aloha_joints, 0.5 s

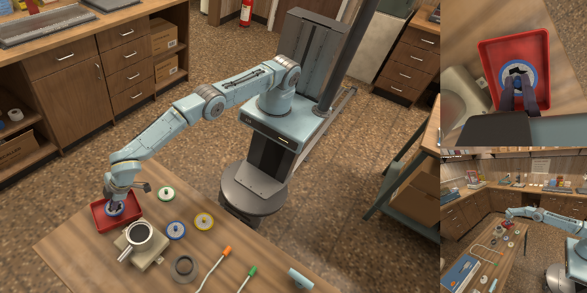R joints 11 81 2 31 -21 56 -3, 833 -151 854, 33 -12 -94, -34 -94 0, 12. Torso joints 580. Base. Camera 1064 380 1706, -58 -37 -72, -61 79 9
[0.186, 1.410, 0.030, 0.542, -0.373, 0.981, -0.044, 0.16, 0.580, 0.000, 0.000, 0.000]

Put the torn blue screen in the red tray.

[0.185, 1.464, 0.030, 0.497, -0.369, 0.969, -0.040, 0.11, 0.580, 0.000, 0.000, 0.000]
